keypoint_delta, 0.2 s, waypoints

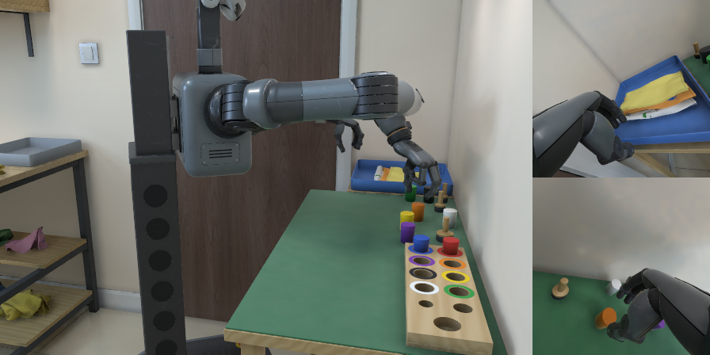R 405 374 1246, 0 100 0, 64 0 -77, 46, tips 17 16 124, 26 78 125, 6 78 124, -13 40 66. L 290 344 1680, 16 99 4, -96 17 -22, 37, tips 17 -20 124, 26 -73 125, 6 -73 125, -15 -73 121. Base. Camera 1220, 0 26 97, 100 1 0

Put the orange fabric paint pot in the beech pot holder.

R500514499496499503502499496t500501500i500500500m500500500r500500500 L500500500495500499504499501t500500500i500500500m500500500r500500500
